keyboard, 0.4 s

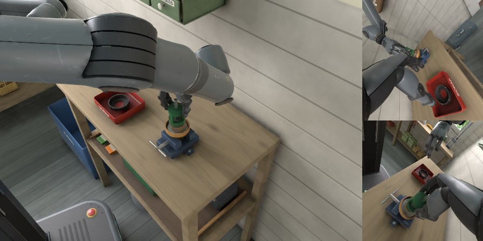R -41 632 643, 0 100 -1, -77 1 64, 42, tips 16 17 123, 26 76 124, 6 75 124, -13 40 62. L -294 619 772, 21 94 25, -76 -1 65, 86, tips 17 5 124, 28 -98 125, 6 -98 124, -13 -40 66. Base. Camera 788, -3 73 69, 100 4 0

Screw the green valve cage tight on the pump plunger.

R> e48 x15 thumb 0 -7 3 index 0 3 0 middle 0 3 2 ring 0 1 -3
